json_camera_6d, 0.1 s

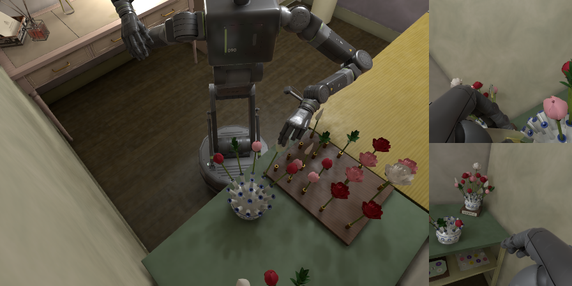R -261 -372 1067, 49 66 57, -4 67 -74, 96, tips 15 -12 123, 21 106 124, 4 106 125, -13 107 122, -28 104 102. L 253 -3 1006, -35 87 35, 46 -16 87, 4, tips 16 -34 124, 24 -52 125, 7 -53 126, -10 -42 57, -22 -41 52. Base. Camera 1092, -3 -55 -83
{"right": {"position": [-0.261, -0.372, 1.067], "rotation": [0.872, -0.339, -0.353, -0.040, 0.670, -0.741], "gripper": 0.096, "thumb": [0.015, -0.012, 0.123], "index": [0.021, 0.106, 0.124], "middle": [0.004, 0.106, 0.125], "ring": [-0.013, 0.107, 0.122], "little": [-0.028, 0.104, 0.102]}, "left": {"position": [0.253, -0.003, 1.006], "rotation": [-0.813, -0.467, 0.347, 0.465, -0.162, 0.871], "gripper": 0.004, "thumb": [0.016, -0.034, 0.124], "index": [0.024, -0.052, 0.125], "middle": [0.007, -0.053, 0.126], "ring": [-0.010, -0.042, 0.057], "little": [-0.022, -0.041, 0.052]}, "base": [0.000, 0.000, 0.000]}

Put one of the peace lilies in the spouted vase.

{"right": {"position": [-0.261, -0.372, 1.067], "rotation": [0.872, -0.339, -0.353, -0.040, 0.670, -0.741], "gripper": 0.096, "thumb": [0.015, -0.012, 0.123], "index": [0.021, 0.106, 0.124], "middle": [0.004, 0.106, 0.125], "ring": [-0.013, 0.107, 0.122], "little": [-0.028, 0.104, 0.102]}, "left": {"position": [0.252, -0.002, 1.007], "rotation": [-0.811, -0.467, 0.352, 0.468, -0.157, 0.869], "gripper": 0.000, "thumb": [0.017, -0.042, 0.122], "index": [0.023, -0.047, 0.123], "middle": [0.006, -0.049, 0.125], "ring": [-0.010, -0.043, 0.056], "little": [-0.022, -0.041, 0.051]}, "base": [0.000, 0.000, 0.000]}
